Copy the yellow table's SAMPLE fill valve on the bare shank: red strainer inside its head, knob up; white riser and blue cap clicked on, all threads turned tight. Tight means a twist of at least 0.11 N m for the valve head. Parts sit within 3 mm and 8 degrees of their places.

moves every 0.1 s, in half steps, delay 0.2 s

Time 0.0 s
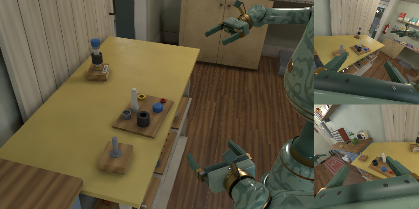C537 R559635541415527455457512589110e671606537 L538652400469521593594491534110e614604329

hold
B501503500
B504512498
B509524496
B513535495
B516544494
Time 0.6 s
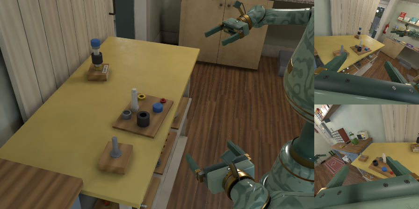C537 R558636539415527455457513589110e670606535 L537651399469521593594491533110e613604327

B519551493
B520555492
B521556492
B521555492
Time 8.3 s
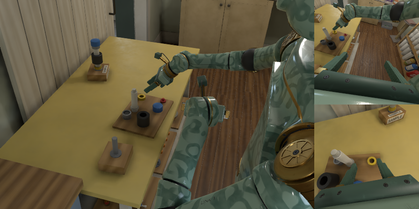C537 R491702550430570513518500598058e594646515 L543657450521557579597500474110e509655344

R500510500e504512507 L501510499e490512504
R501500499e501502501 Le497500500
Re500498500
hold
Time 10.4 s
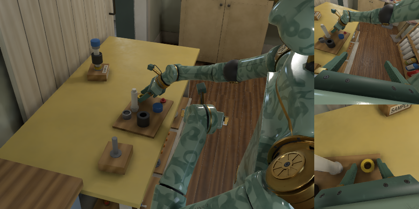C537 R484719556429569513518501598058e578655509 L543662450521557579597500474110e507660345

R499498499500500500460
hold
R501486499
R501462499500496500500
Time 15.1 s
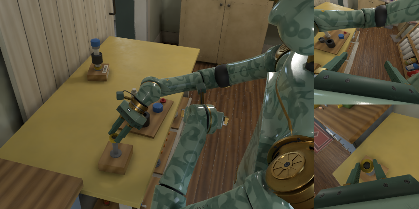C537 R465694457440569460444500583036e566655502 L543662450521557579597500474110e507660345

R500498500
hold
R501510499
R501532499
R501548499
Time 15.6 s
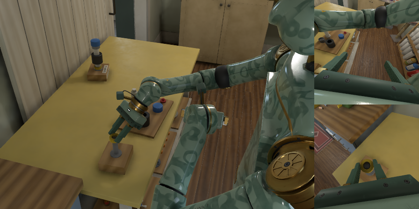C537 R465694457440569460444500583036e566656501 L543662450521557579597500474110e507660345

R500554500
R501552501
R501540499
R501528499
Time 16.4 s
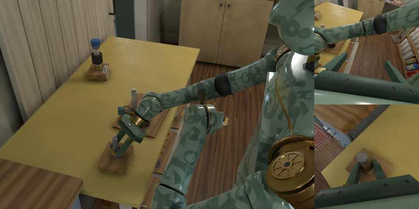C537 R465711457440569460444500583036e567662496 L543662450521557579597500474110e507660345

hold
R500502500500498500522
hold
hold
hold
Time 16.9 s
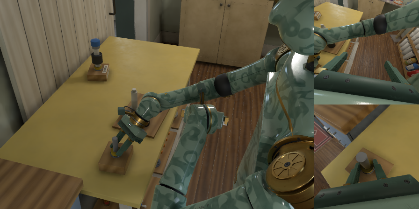C537 R465711457441569459444500583051e567662496 L543662450521557579597500474110e507660345

R503496500
R507492505500502500500
R515484510500506500500
R529468522500510500500
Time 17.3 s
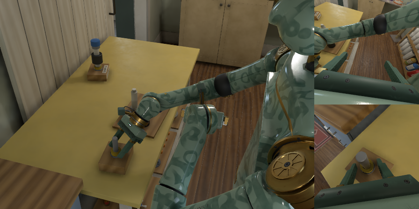C537 R465711457441569459443500582058e567662496 L543662450521557579597500474110e507660345

R544456536500514500500
R548450554500516500500
R544448574500520500500
R533456592500522500500
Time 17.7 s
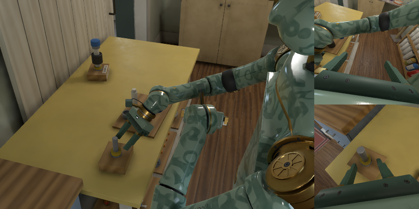C537 R472704463437569464451500587058e574661502 L543662450521557579597500474110e507660345

R524464603500522500500
R520468610499520499500
R517468612500520500500
R517468612500522500500
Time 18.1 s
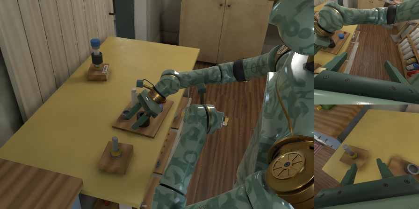C537 R479695483432569475465500594058e585655512 L543662450521557579597500474110e507660345

R518468611500522500500
R520468610500522500500
R519474608501522499500
R517502601501522499500
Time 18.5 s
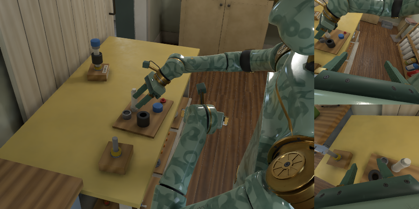C537 R482689504430569484478500598058e593648518 L543662450521557579597500474110e507660345

R515532590500522500500
R513550567500518500500
R510552546500512500500
R505538526
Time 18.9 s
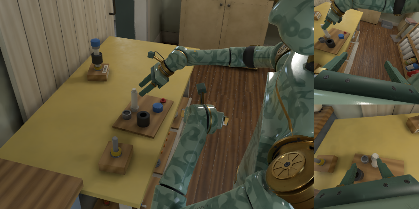C537 R486690527428570497496501600058e597645521 L543662450521557579597500474110e507660345

R504520513503504500500
R503508503
hold
R500500500500500500500
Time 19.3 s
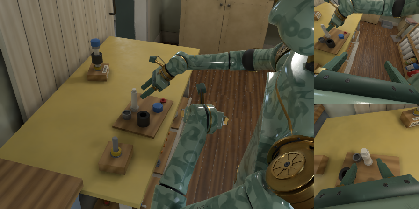C537 R487698532428570500500500600058e596648519 L543662450521557579597500474110e507660345

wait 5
R501498499
hold
hold
R500498500
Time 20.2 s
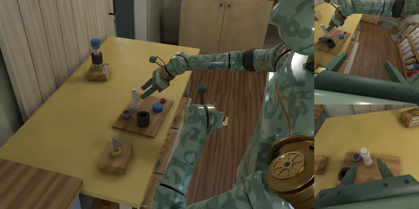C537 R487698532428570500500500600058e596648519 L543662450521557579597500474110e507660345

hold
R497500500500500500494
R485510498
R470522497
R462528497
R460528499
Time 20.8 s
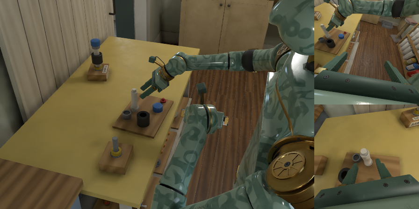C537 R486698533428570500501500600052e595649519 L543662450521557579597500474110e507660345

R463524499
R470522497
R482514498
R492506500
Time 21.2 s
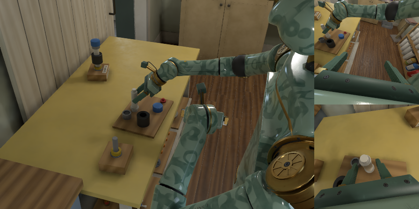C537 R477704532428570500500500600052e585652514 L543662450521557579597500474110e507660345

hold
hold
hold
R500498500500500500460
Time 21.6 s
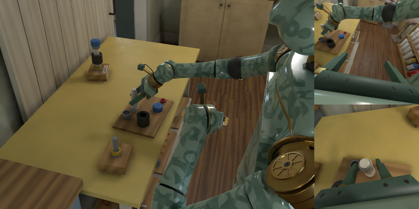C537 R475707532428570500500500600052e582653512 L543662450521557579597500474110e507660345

R500498500500500500460
R500498500500500500460
R501500499500500500490
R501486499500500500490
R501462499500496500490
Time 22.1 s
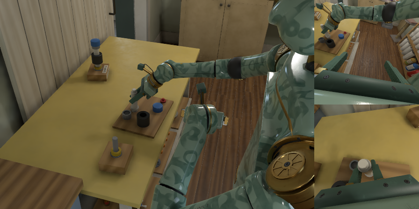C537 R474706532428570500501500600027e582653512 L543662450521557579597500474110e507660345

R500440492500492500500
R501432477499490501500
R503434456499490501500
R504438431500488500500
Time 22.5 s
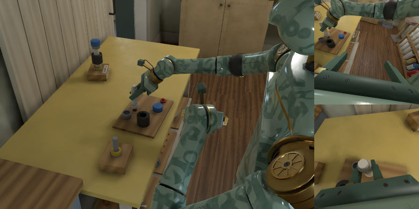C537 R475700532428570499498500600027e583650515 L543662450521557579597500474110e507660345

R505446408499484499500
R505456397499480499500
R507464393500478500500
R507472390500476500500
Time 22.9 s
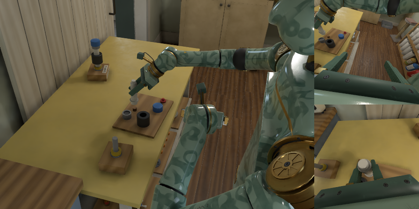C537 R475687518429570492489500599027e587646518 L543662450521557579597500474110e507660345

R507476387499474501500
R507476387499474501500
R508476389499474499500
R507476393499476499500
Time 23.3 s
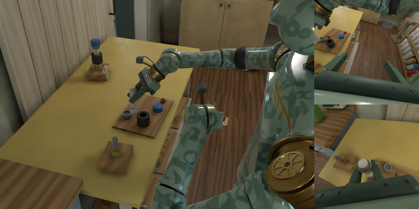C537 R477681495431570481473500596027e586646518 L543662450521557579597500474110e507660345

R506480407500478500500
R506484424500482500500
R505486446499488501500
R504492466499492501500
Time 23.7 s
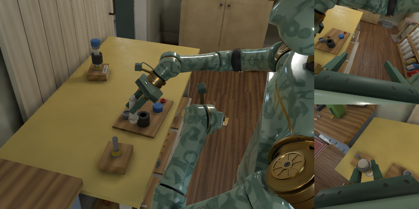C537 R479676473436570469456500590027e581647516 L543662450521557579597500474110e507660345

R502496485
hold
hold
hold
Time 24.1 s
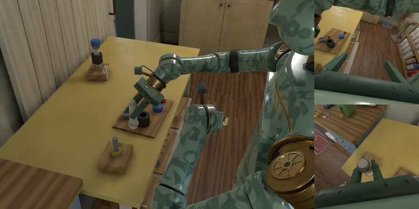C537 R479674465437569465451500587027e578647515 L543662450521557579597500474110e507660345

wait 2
R482504489
R463508477
R449508468
R446508468
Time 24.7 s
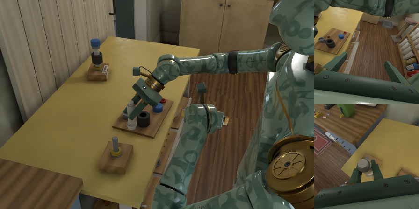C537 R477675463437569464451500587027e577648514 L543662450521557579597500474110e507660345

R452508471
R461510476
R475514485500500500500
R489518494
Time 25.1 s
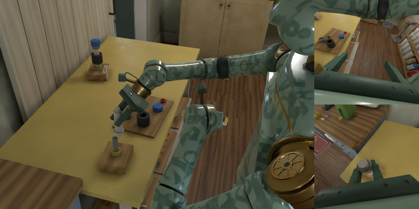C537 R466677457438569464451500587027e566649507 L543662450521557579597500474110e507660345

R499518499
R501516499
R503512500
hold
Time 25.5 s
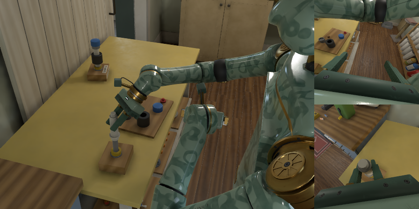C537 R463680456437569464451501587027e563651504 L543662450521557579597500474110e507660345

hold
hold
R501524501
R501550501
R503556500e509528483
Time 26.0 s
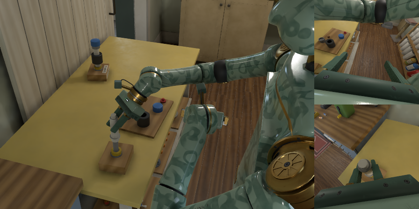C537 R463682456437569464451500587027e564652503 L543662450521557579597500474110e507660345

R503546500e508524485
R503536500
R501528499
R501524499
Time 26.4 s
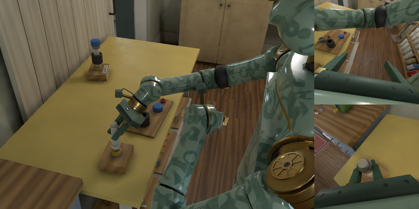C537 R463691456438569464451501587027e565656501 L543662450521557579597500474110e507660345

R503530500501500499500
R503532500
R503530500
hold
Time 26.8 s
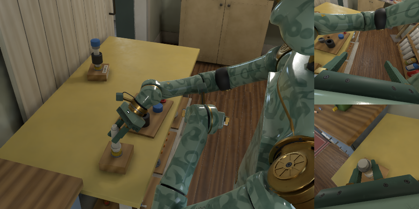C537 R463695456436568464451500587027e566657500 L544662450521557579597500474110e507660345

hold
R503516500
R503504500
R503498500
R503492500
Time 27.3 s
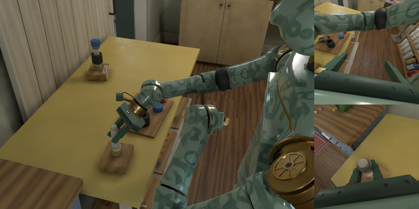C537 R463695456436568464451499587027e566658500 L543662450521557579597500474110e507660345

hold
R501492499
hold
hold
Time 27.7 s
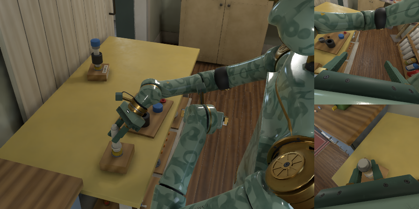C537 R463694456438570465451500587027e565657500 L543662450521557579597500474110e507660345

hold
R500500500
R500504500
R503504500
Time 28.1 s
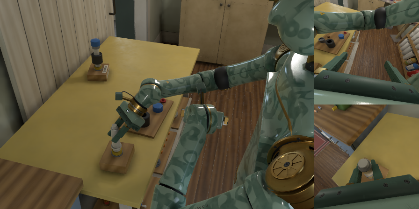C537 R463694456438570465451500587027e565657500 L543662450521557579597500474110e507660345

hold
R503500500
hold
R500500500500500497540
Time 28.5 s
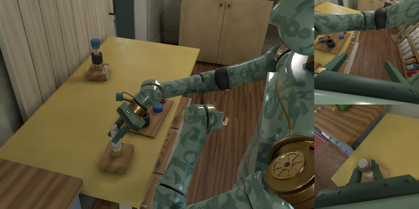C537 R463695456437569464451500587027e566657500 L543662450521557579597500474110e507660345

R501500499500500497540
R503500500500500497540
R500500500500500500514
R500500500
hold
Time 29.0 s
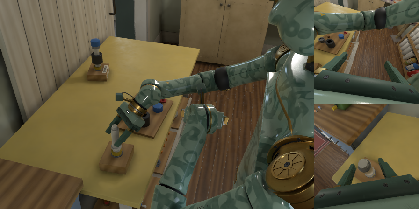C537 R463695456438570464451500587072e565657500 L543662450521557579597500474110e507660345

R503498500
R507492505500502500500
R517484509500506500500
R532468520500510500500
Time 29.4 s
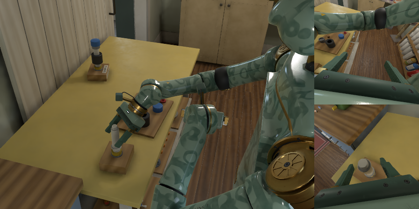C537 R463695456438569464451500587077e566657500 L543662450521557579597500474110e507660345

R546458531501512499500
R555464553501516499500
R560480573499520499500
R553504590499520499500
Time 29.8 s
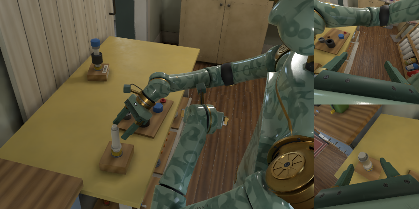C537 R471688461435570470458500591077e571656505 L543662450521557579597500474110e507660345

R544526598501520499500
R540538602501520499500 L500500500
R541538603500520497500
R541538603499522499500
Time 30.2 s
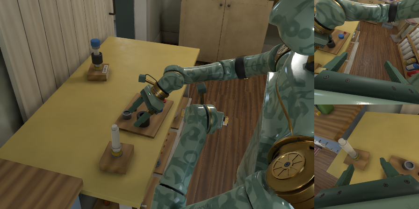C537 R481689478432570479470500595077e586653514 L543662450521557579597500474110e507660345

R540538599500520500500
R534540583501516499500
R524542565501514499500
R515536540501510499500
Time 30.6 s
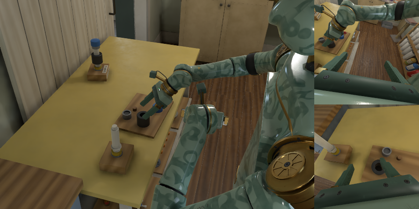C537 R490698502430571490486501599077e598651518 L543662450521557579597500474110e507660345

R509524519
R504512504500502500500
R501504501
hold
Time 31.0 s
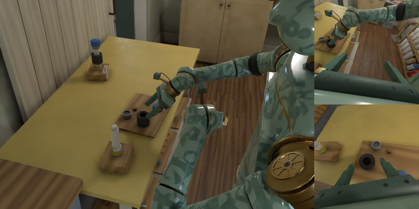C537 R493705510430572494492500600077e602651518 L543662450521557579597500474110e507660345

hold
hold
R489520497
R476542495501500501500
R470552495
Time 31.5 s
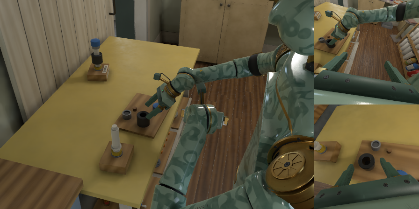C537 R493705510430571494492500600077e602651517 L543662450521557579597500474110e507660345

R472548496
R480534496
R489518497
hold
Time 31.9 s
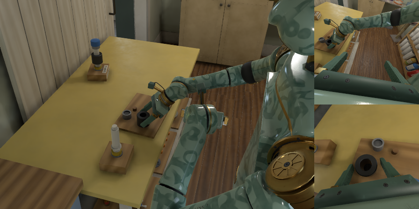C537 R487716509430571494492500600077e596657513 L543662450521557579597500474110e507660345

hold
hold
R501500499500500500460
R500500500500500500460
R500500500500500500460
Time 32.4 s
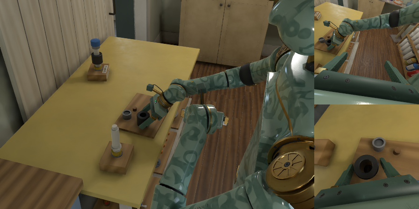C537 R486717509430571495492500600077e594659511 L543662450521557579597500474110e507660345

R500500500500500500490
R501486499500498500490
R502464496500494500490
R498444486500488500500
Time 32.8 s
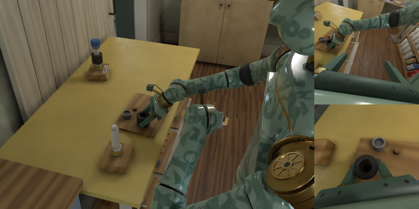C537 R486718509430571495492500600055e594659511 L543662450521557579597500474110e507660345

R497436470500484500500
R496432452500482500500
R494430435500482500500
R493430425500480500500
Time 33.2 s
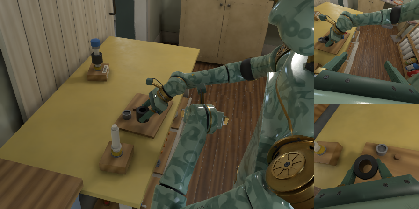C537 R485708505431571489485500599055e594654515 L543662450521557579597500474110e507660345

R493430422500480500500
R493430422500480500500
R493430422499480501500
R492432423497480500500
